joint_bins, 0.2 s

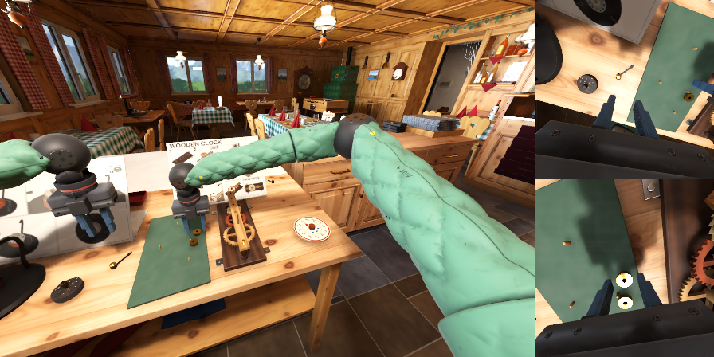R joints 104 9 -107 97 -78 74 -106, 682 194 36, 0 0 -100, 20 -98 0, 42. L joints 124 75 -114 128 102 -92 69, 573 394 152, 0 0 -100, 31 -95 0, 32. Torso joints 507. Base. Camera 152 -4 496, 89 -10 -45, -10 -99 1

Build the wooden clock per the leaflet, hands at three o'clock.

126 128 127 128 126 127 128 98 128 128 128 128 128 128 128 74 128 128 128 128
